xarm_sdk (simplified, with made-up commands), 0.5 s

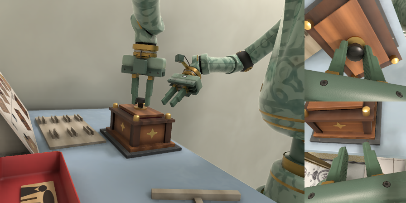R 416 69 99, 20 76 -62, 97 -25 0, 26. L 432 221 116, 1 -1 -100, -97 -26 -1, 26. Base. Camera 100 756 231, 48 -86 -18, -86 -50 9
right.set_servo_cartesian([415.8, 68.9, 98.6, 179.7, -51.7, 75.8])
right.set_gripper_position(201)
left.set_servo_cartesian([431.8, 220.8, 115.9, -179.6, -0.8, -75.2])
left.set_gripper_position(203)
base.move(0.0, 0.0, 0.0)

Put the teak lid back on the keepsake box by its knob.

right.set_servo_cartesian([415.8, 69.0, 98.6, 179.7, -51.7, 75.9])
left.set_servo_cartesian([431.7, 220.7, 109.9, -179.5, -0.8, -75.2])
left.set_gripper_position(158)
base.move(0.0, -0.1, 0.0)
